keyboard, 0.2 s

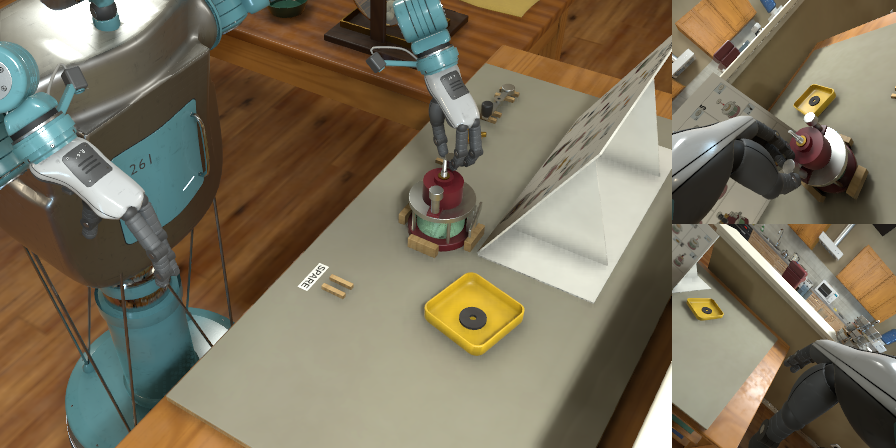R -247 629 641, 0 100 0, 83 0 -55, 96, tips 15 -12 123, 21 106 124, 4 106 125. L 156 812 1023, 0 100 0, -59 0 81, 19, tips 15 -30 124, 25 -64 126, 6 -64 126. Base. Camera 944, -2 68 73, 100 3 0

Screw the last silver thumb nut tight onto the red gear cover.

L> r1 s1 q21 z4 thumb 0 1 0 index 0 -2 0 middle 0 -3 0
